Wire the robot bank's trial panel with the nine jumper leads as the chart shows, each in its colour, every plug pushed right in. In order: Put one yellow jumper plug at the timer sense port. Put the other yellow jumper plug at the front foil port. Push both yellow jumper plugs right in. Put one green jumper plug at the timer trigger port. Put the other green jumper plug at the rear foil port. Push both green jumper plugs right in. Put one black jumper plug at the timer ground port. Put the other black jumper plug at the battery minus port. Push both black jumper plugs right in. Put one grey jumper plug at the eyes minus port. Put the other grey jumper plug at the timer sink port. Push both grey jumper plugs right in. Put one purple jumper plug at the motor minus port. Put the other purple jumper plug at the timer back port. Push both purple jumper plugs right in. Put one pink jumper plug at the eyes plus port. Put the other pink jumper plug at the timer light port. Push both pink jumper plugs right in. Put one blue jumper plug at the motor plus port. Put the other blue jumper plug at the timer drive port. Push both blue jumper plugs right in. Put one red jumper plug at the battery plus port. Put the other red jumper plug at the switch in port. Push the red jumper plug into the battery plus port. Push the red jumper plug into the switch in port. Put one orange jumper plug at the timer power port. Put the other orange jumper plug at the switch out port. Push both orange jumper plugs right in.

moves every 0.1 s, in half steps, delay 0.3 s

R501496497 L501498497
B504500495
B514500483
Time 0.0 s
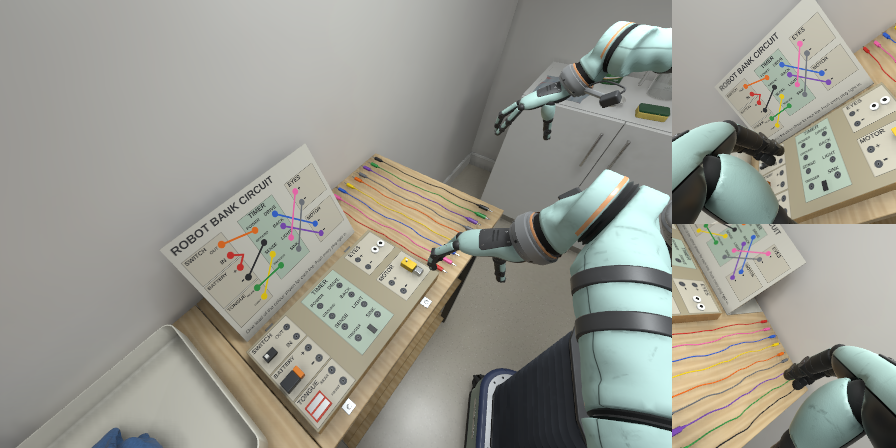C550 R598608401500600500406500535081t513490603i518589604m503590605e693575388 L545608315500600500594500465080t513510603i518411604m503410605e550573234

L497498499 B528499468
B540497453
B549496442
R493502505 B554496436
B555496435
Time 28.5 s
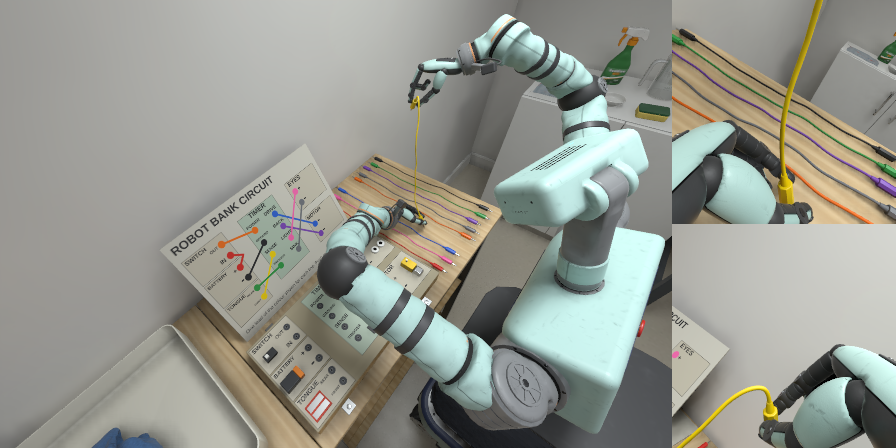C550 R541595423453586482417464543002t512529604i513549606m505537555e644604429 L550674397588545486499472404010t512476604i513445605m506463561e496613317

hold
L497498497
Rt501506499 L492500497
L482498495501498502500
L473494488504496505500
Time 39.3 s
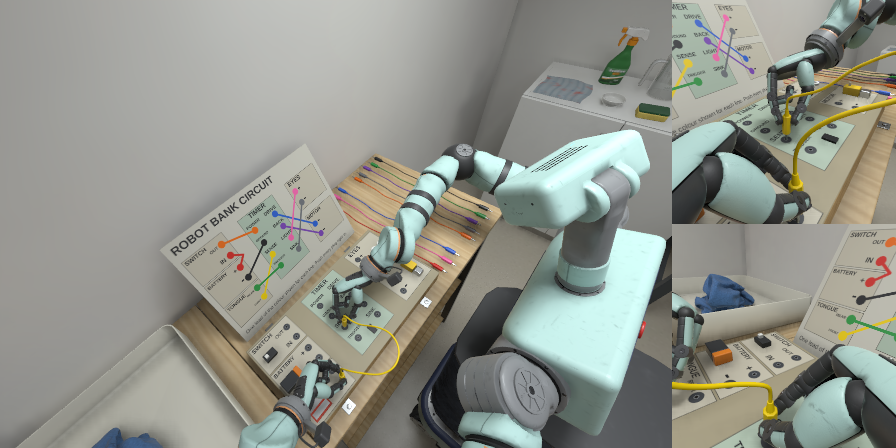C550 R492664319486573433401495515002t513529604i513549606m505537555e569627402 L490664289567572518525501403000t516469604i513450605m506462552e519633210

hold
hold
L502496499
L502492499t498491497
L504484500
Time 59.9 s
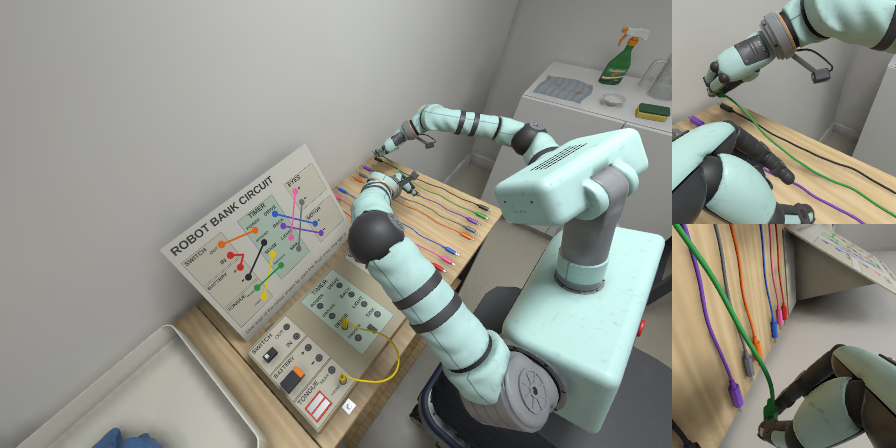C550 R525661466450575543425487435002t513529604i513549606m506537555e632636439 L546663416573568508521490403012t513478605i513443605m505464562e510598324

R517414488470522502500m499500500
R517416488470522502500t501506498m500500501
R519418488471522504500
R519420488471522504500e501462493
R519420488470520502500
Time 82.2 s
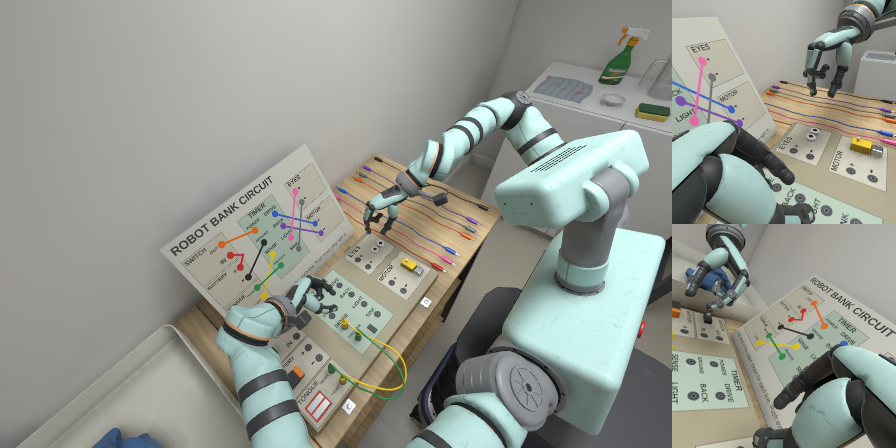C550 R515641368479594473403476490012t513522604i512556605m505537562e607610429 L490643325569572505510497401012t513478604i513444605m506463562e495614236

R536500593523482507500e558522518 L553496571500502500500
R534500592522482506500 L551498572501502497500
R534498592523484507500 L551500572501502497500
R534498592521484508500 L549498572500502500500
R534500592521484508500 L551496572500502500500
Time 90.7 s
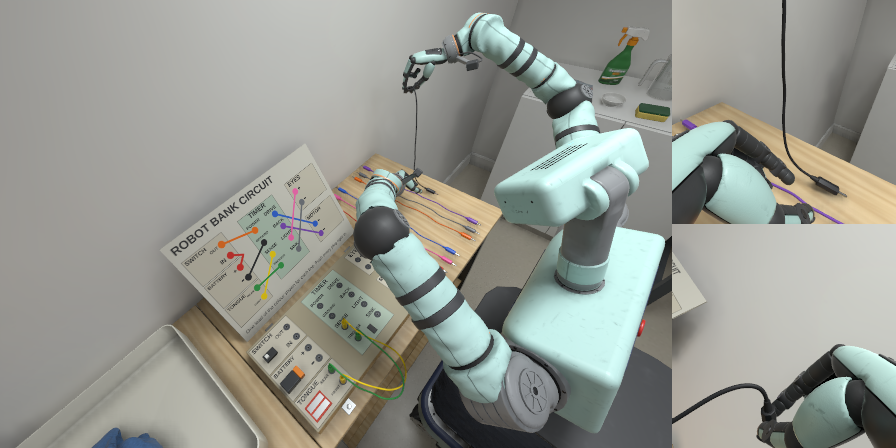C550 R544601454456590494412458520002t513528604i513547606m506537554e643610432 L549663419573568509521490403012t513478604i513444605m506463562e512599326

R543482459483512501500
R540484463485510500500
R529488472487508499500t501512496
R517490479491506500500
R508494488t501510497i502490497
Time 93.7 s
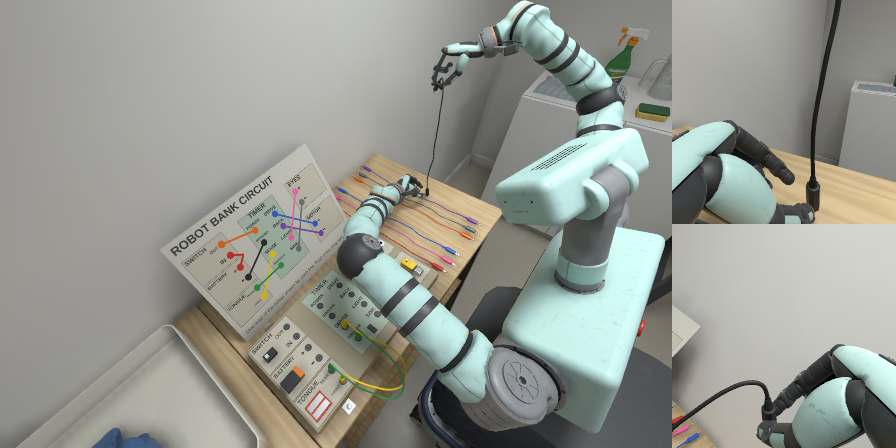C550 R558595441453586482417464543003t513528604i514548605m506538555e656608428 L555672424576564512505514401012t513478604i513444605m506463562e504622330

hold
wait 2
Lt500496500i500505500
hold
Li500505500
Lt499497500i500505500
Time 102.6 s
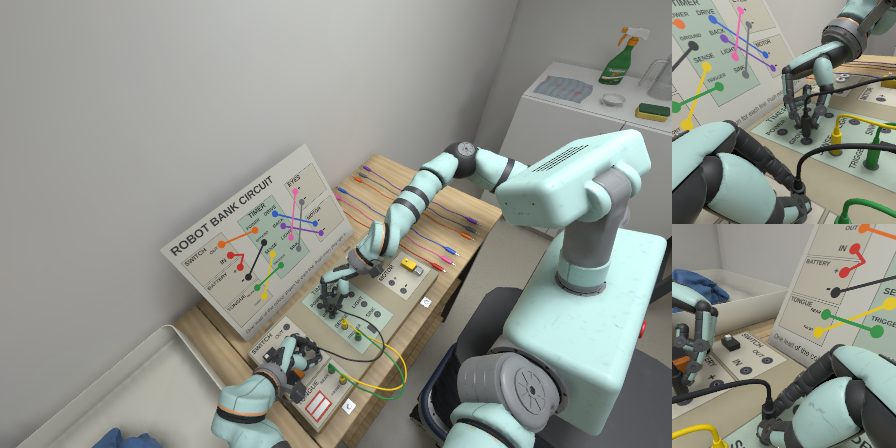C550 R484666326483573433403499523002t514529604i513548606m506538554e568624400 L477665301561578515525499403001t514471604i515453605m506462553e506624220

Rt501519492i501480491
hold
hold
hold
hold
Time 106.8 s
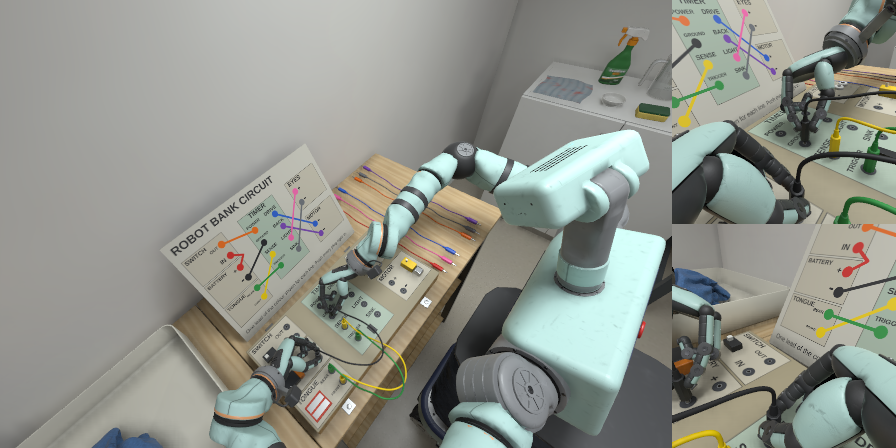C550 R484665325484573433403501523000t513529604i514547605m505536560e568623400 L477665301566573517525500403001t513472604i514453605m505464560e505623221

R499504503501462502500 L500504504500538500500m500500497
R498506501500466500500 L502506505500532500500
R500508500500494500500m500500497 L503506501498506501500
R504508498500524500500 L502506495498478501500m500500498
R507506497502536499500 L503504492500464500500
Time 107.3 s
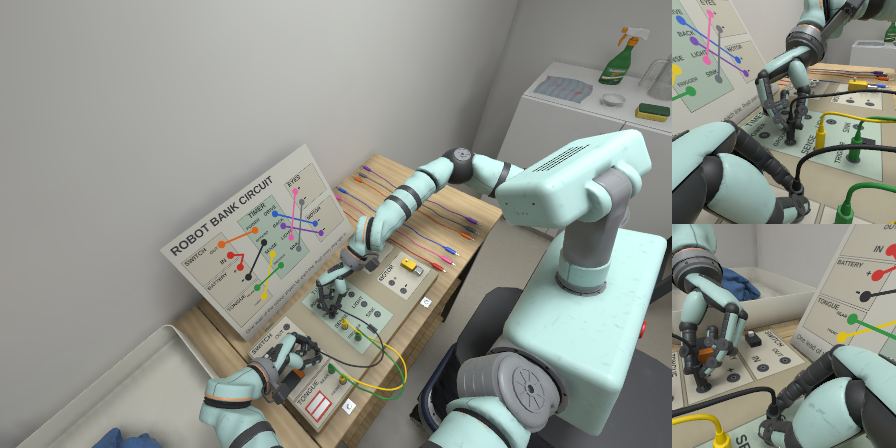C550 R484666325499573432400500501000t513529604i514547605m505536557e567628400 L477666301568573502503501400000t514471604i514453604m505464557e499619228

R508506499501538497500m500501498 L503504492500460500500
R508506499501538497500 L502504495500460500500m500499498e539514459
R506506499500534500500 L503504497500466500500
R502506499500508500500 L504504498500492500500
R500508500502478499500 L503504501498522501500
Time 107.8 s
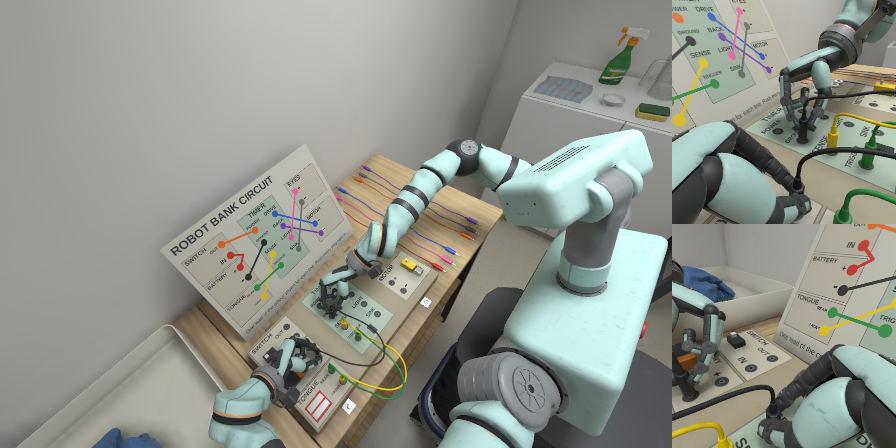C550 R485666325482573434404501527000t514529604i515547605m505537553e568618397 L477666301565573520529500404000t515471604i514453604m506463554e506622221

R499508503502464499500 L500506504498536501500
R496506502500462500500 L500506504500538500500
R496506500500462500500 L503504503500538500500
R500506500500466500500 L503504503498534501500
R503506501500494500500 L502504499498506501500
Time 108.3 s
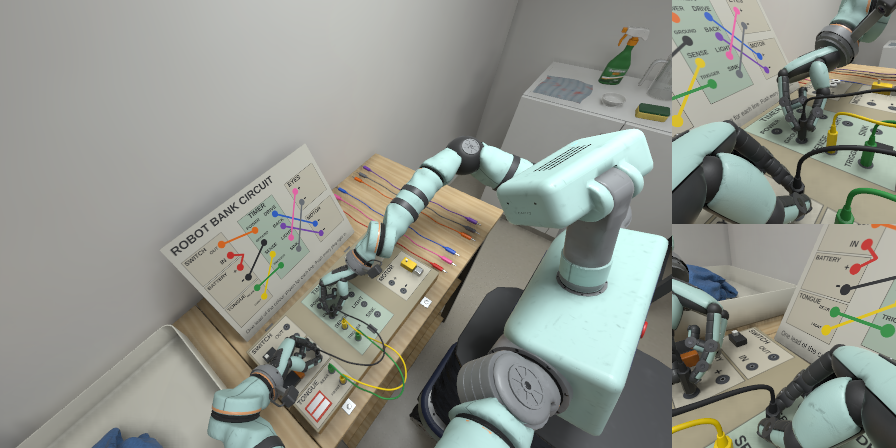C550 R484667325490573433401500515000t514529604i515547605m505538553e568618397 L477667301567573512517500401001t515471604i514453604m506462553e503621224

R505504498500524500500 L502504495498476501500t499477490
R509502496500536500500 L505502491501464502500
R511502500502538499500 L506502493501462502500
R509504500502538499500 L504502494500460500500
R507504501500534500500 L503502497500464500500e533520466
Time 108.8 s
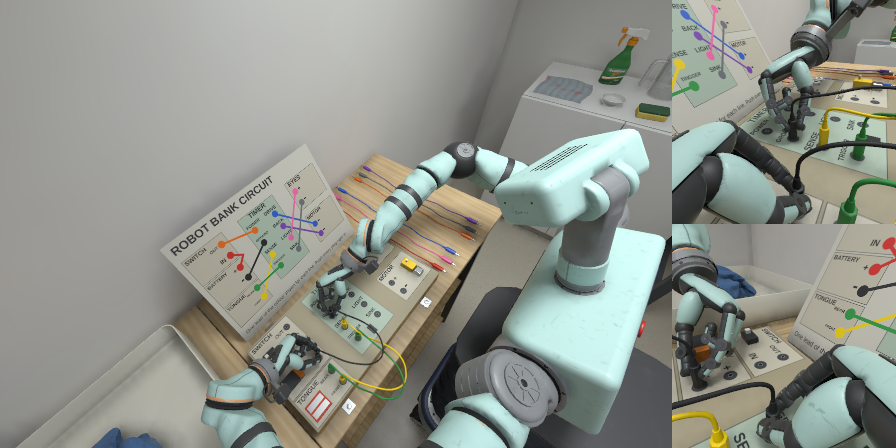C550 R484667325491573432401500514000t514529604i514547605m505538553e568615395 L477667301567573511515500401001t514471604i514453604m506462553e502620225

R503502501500506500500 L503502501500492500500
R500504500500480500500 L503502501500520500500
R501502502500482500500 L501502502498520501500
R501502502
hold
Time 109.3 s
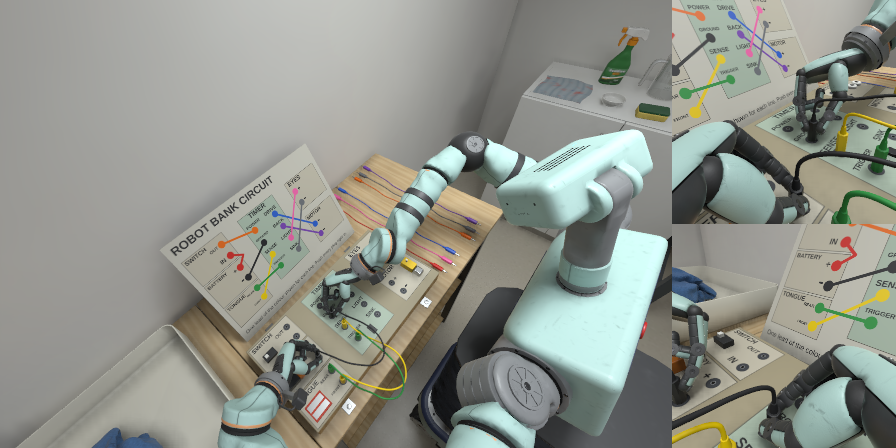C550 R484668325482573434403500526000t514530604i514547605m505538553e568612394 L477667301565573520528501404001t513471604i514453605m506462553e506622221

R504502500500500500500
hold
hold
Rt501517493i502483492 Lt500482493i503517493
Rt500506498i500494498 Lt500494498i501506498
Rt500499500i499500500 Lt500501500i499500500
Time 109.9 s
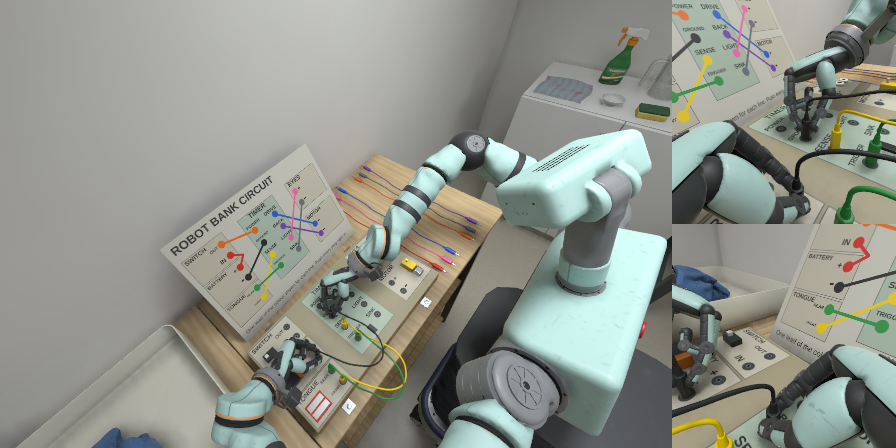C550 R484667325484573433403500523000t514530604i514547605m505538553e568612394 L476667301566573517525500403001t514471604i514453605m506462553e505621222

Rt500499500i498501500 Li499499500
Rt500498500i500501500 Lt499502500i499499500
Rt500498500i500502500 Lt500502500i500498500
Rt499495500i499506500m500500501 Lt500505500i500496499m500500501
Rt499495500m500499505 Lt499504500i500494499m500502503
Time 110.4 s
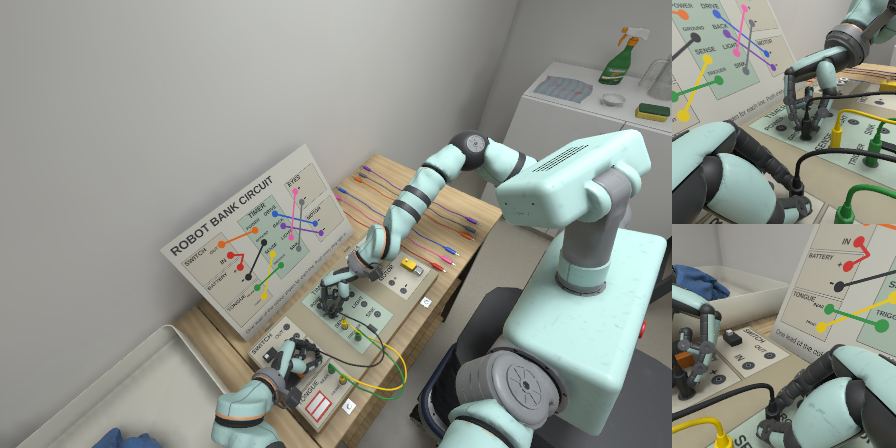C550 R484668325484573433403500523003t514528604i514549606m505538553e568612394 L476668301566573517525500403003t514473604i513451605m506462553e505622222

Rt499497501m500500505 Li500495500m500501506
Ri499502500m500500503 Lm500500504
Rm500499504 Lm500500503
R502496499 Lm500500502
R503494501m500499503 L503494501t500500501
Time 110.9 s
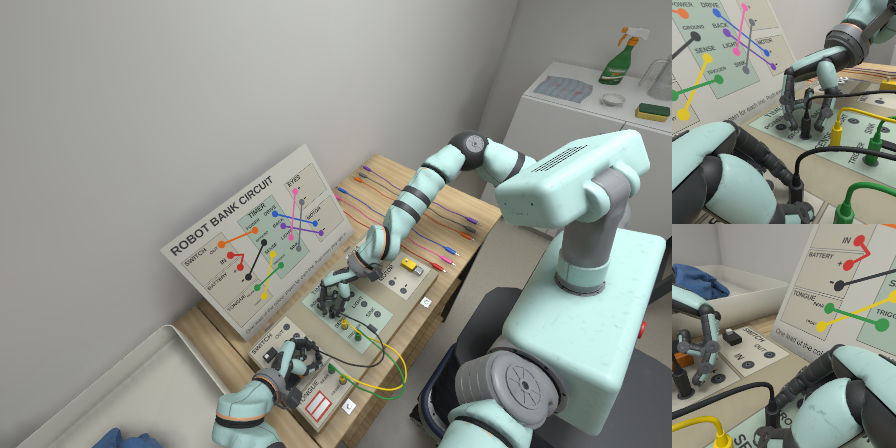C550 R484668325484573433403500523011t513522604i514555606m505537557e568612394 L477668301566573517525500403010t513477604i513445604m506464556e505622222

R506490504m500500502 L500488500m500500502
R508482508e505482496 L495480498
R507470516m500501501 L489468496m500500502
R509458526503498501500m500501501 L482456495500502500500
R512446538508496503500 L482448499500504500500
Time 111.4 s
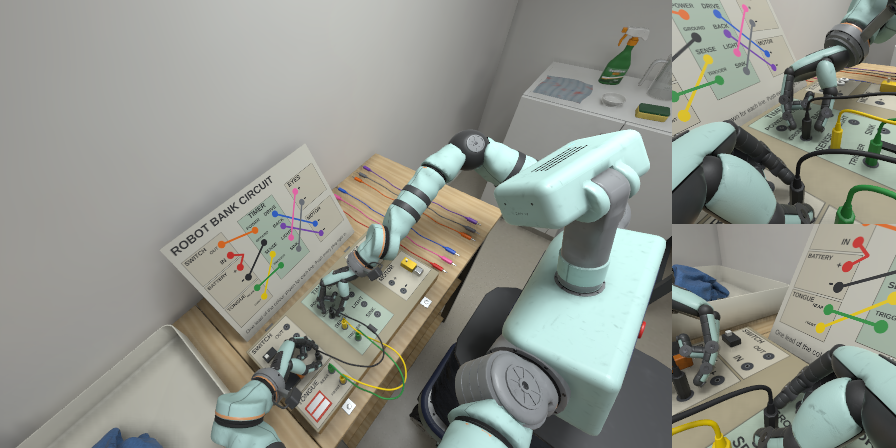C550 R484667326484573433403500523011t513522605i513556606m505536561e568611394 L476667301566573517525500403011t513478605i513444605m506464560e505622222

R515438548513492505500 L486442504500506500500m500499501
R516436556520488506500 L495440509499508498500
R517434564527486508500 L504442514499510498500
R520440572530484509500 L513448525499510498500
R524452575530482509500 L522458536499510498500
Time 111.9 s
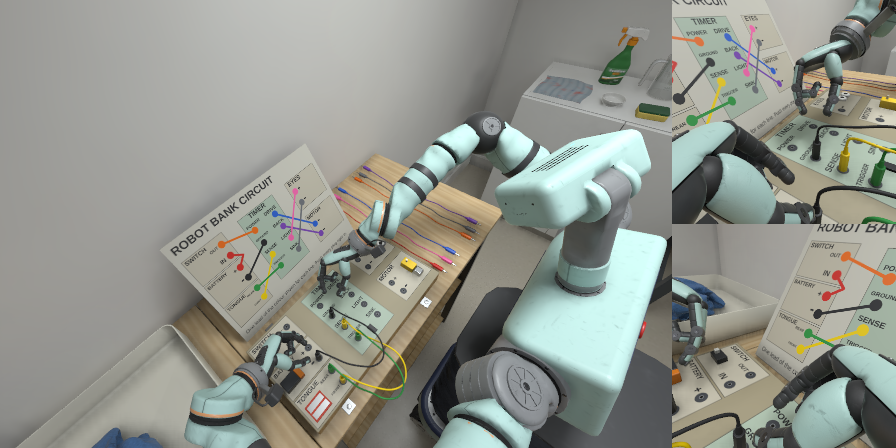C550 R486655335484576437402497521012t513522605i513556606m505537562e575601397 L471656300566573516523500403011t513477605i513444605m506464562e503620224

R531468580529480511500 L535472555497508499500
R537482584529478511500 L546482570497506499500
R542492586529478511500 L554490579499504498500
R545498587529480511500e549520548 L558496582499504498500
R547500587529480511500 L558498584499504498500
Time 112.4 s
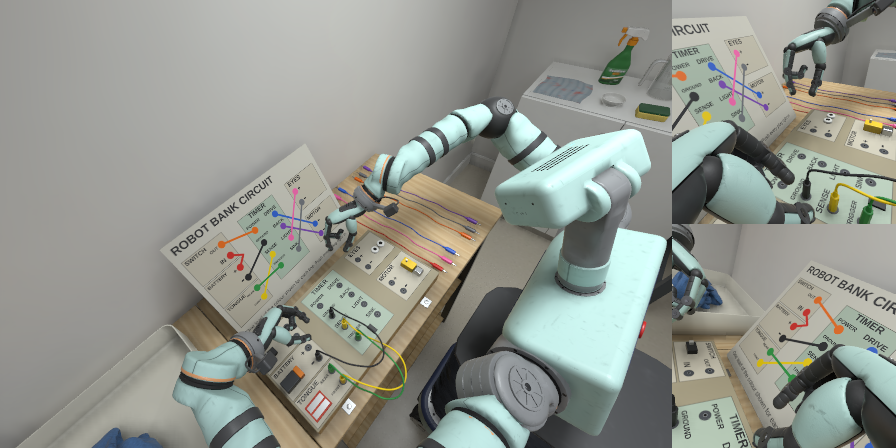C550 R492642358485590459401483500012t513522605i513556606m505537562e588603414 L477643311569572508513498401011t513477605i513444605m506463562e498616231

R547500587529478511500 L557496586499504498500e476476554
R546500589531478511500 L557496586e478472560
R546500589531478511500 L559498585500502500500e479476562
R545500587529478511500 L558498584499504498500e478478571
R545500587529480511500 L557498584501504497500e481478576
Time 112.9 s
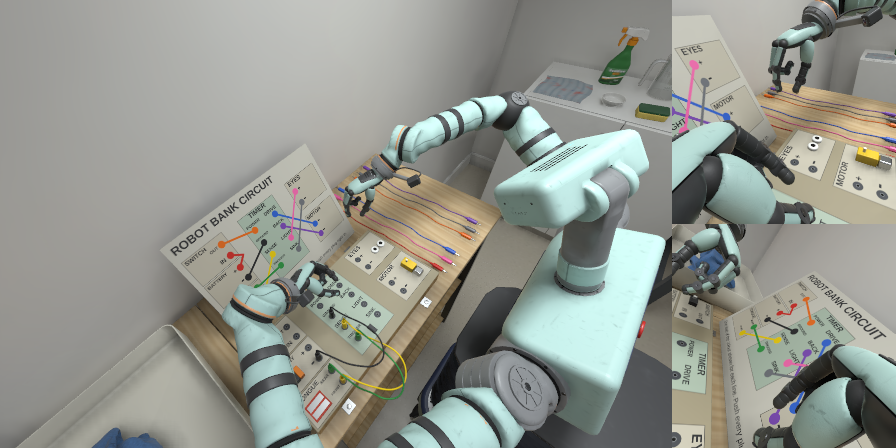C550 R503642380480596480406476477012t513522605i513556606m505537562e601608425 L490643331570572503509496400011t513477605i513444605m506463562e493612241

R545502587528480510500 L557498586501502497500
R545500587528478510500 L557498586499502498500
R543502588529478511500 L557498584499502498500
R542504586529480511500 L557500584499502498500
R533514580531484511500 L556504583
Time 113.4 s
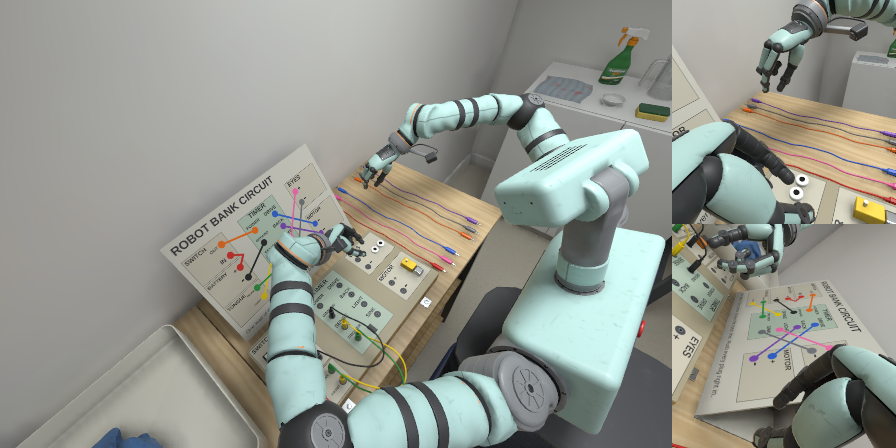C550 R514642406472596502415476452012t513522605i513556606m505537562e616615433 L505643355571570499505495400011t513477605i513444605m506463562e488605260

R519524574532486512500e523524507 L555510581499496498500e514480588
R503538566532490512500e510526507 L552518580501490497500e527470591
R491550559532494512500e498534505 L550526581502486499500e533472586
R482558554532496512500e492538506 L550530579500482500500e538478586
R479562551532496512500 L546532576499482498500e541484585
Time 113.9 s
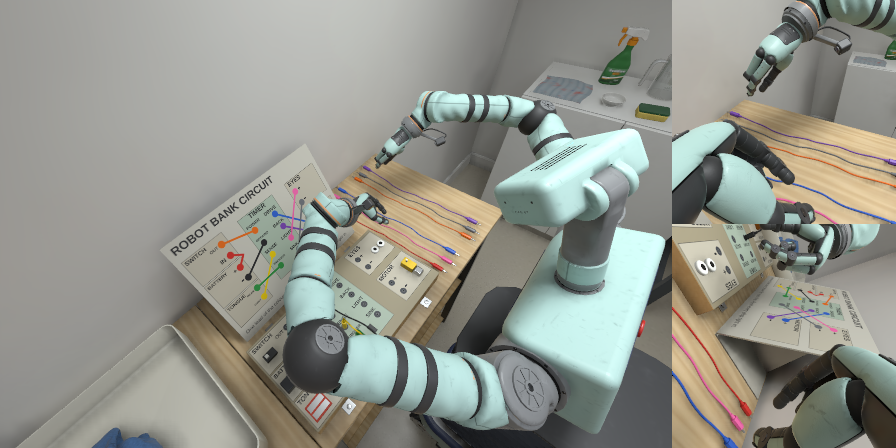C550 R523647432458587524429485431012t513522605i513556606m505537562e629624437 L522645380573569497504492400011t513477605i513444605m506463562e490599288

R479562546529498511500 L540536566499484498500e536498578
R480556539524498509500 L533538555500486500500e531506567
R483550527516498506500 L524540535500490500500e521514552
R488540516511500504500 L515538520e511516535
R492526506 L505528507503496501500
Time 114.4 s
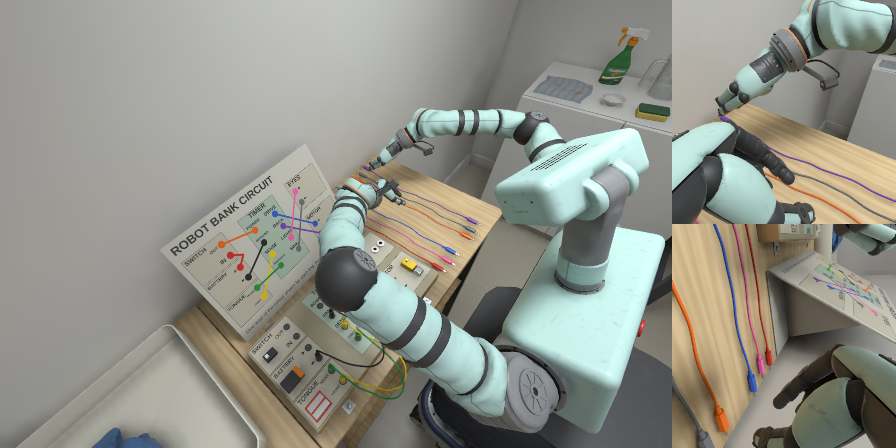C550 R518664448448572545433497426012t513522605i513556606m505537562e627634438 L535654401574568505517490402011t513477605i513444605m506463562e501595309

R496514500 L500518500
R498504496
L501500497
hold
hold
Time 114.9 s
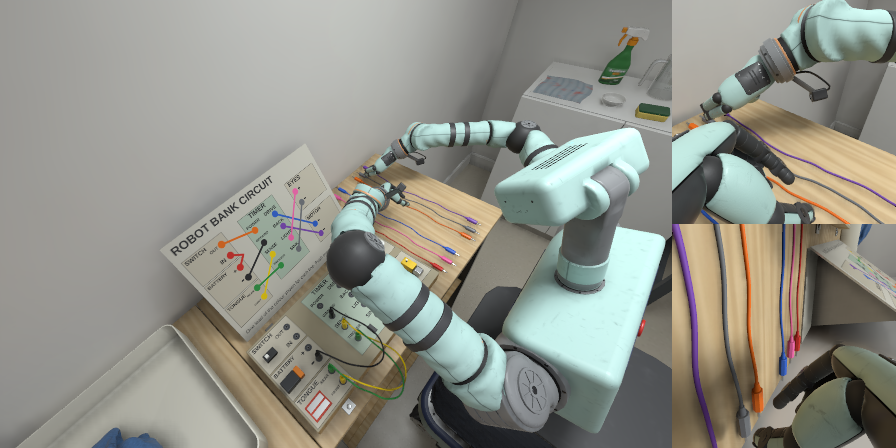C550 R515672452446568549433500425012t513522605i513556606m505537562e625639438 L537663406573568509521490403011t513477605i513444605m506463562e502598314

hold
hold
R498498495 L498496495
R497496493
L499498494
L500498496
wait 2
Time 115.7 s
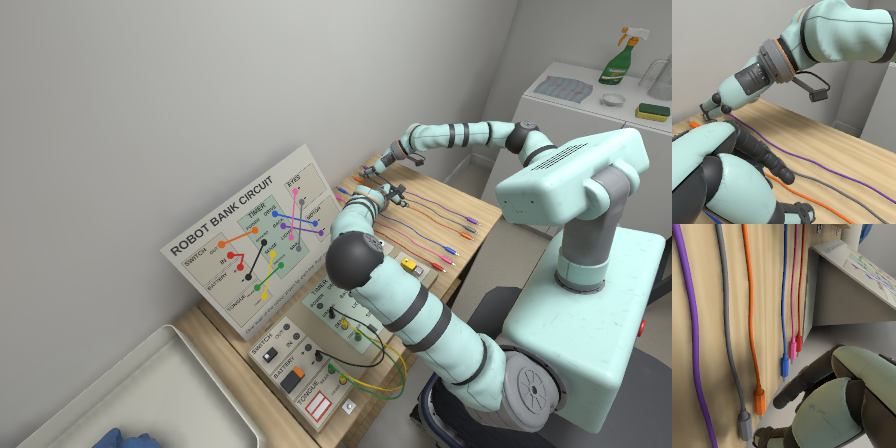C550 R514672451446568549433500426012t513522605i513556606m505537562e625639438 L537663406573568509521491403011t513477605i513444605m506463562e501598313

R496502502501502502500
R492508506500504500500
R486514508500506500500
R483516512500508500500
R490518507
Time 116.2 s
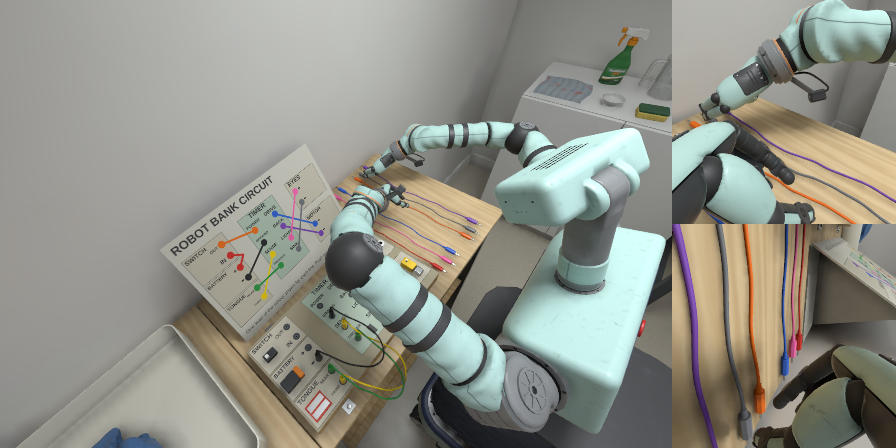C550 R514674452446568550432500426012t513522605i513556606m505537562e624639438 L537663405573568509521491403011t513477605i513444605m506463562e501598313

R496514500
R499510498
R501506497
hold
hold
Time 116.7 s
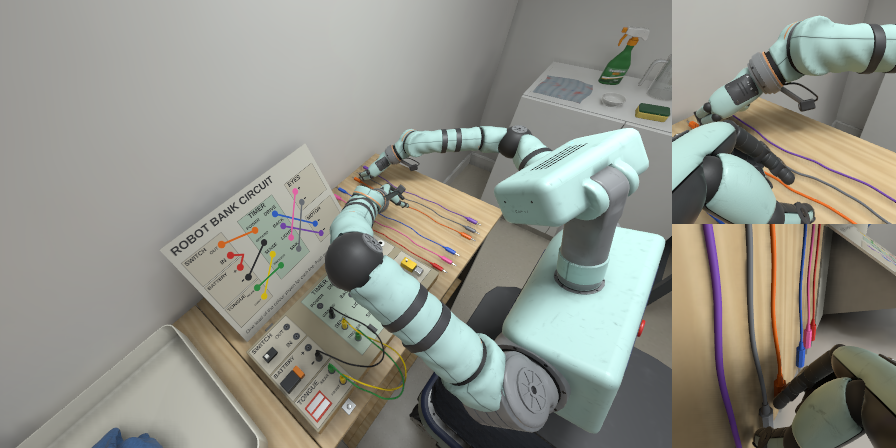C550 R511679455448568551430500429012t513522605i513556606m505537562e621642438 L537663405573568509521491403011t513477605i513444605m506463562e501598313

Rt500504500i501497500
R500500496502500499500t500506500i501495500
Rt500506500
Rt500506500i500495500
Rt500506500i500495500
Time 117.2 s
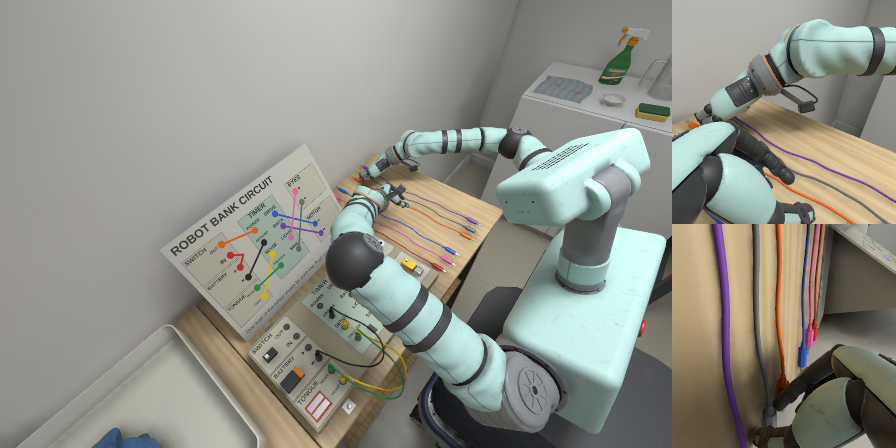C550 R511679455448568551430499429008t513524605i513553605m505537562e621642438 L537663405573568509521491403011t513477605i513444605m506463562e501598313

Rt500503500i500497500
Rt501506498i501494498m500500499
Rt502510496i502490496m500500497
Rt502513495i503487495
Ri502487495m500500497
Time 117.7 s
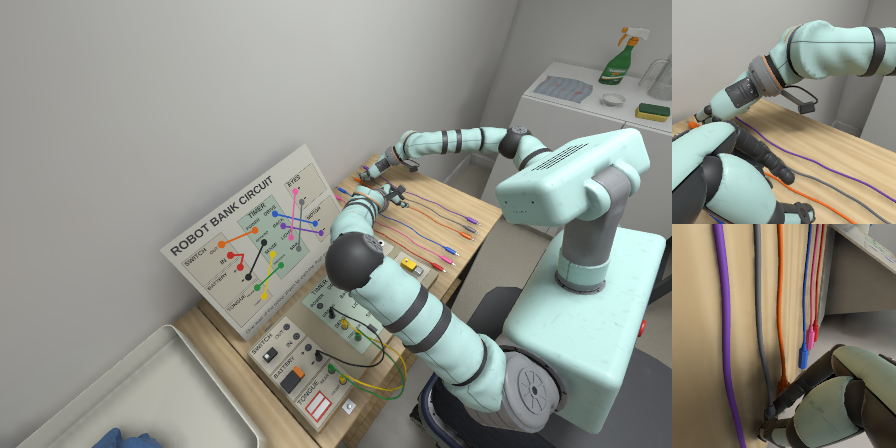C550 R511679454448568552430500429002t512529605i513550606m505537562e621642438 L537663405573568509521491403011t513477605i513444605m506463562e501598313

Rm500500497
Rt501512496
Ri502487495m500500497
hold
R501492497
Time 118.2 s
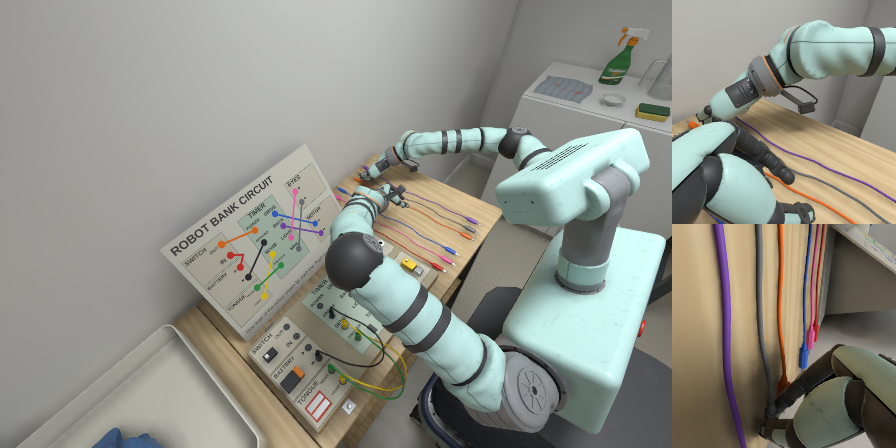C550 R511679454448568552430500429000t513530604i513550606m505537558e621642438 L537663405573568509521491403011t513477605i513444605m506463562e501598313

R503482497500502500500m500500498
R508462494494506501500t502511496i502489496m500500498
R512442493487508501500t501507498i501492498m500500498
R515424494479514503500t501506498i501493498
R517412495473518503500i501493498m500500501
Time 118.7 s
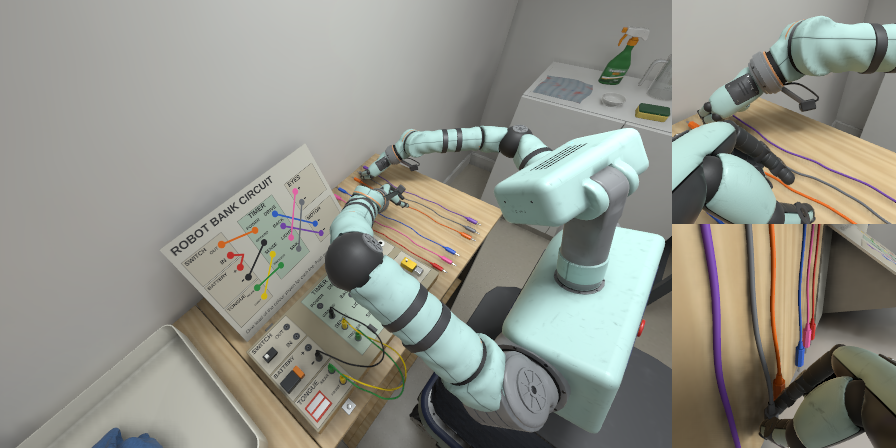C550 R511677454448568552429499430000t512530604i513549605m506537555e621641438 L537663406573568509521490403011t513477605i513444605m506463562e501598313

R520408496471520504500e508454499
R519408494469520503500
R519410494469520503500t501507498
R519410494471520504500
R519414494471522504500
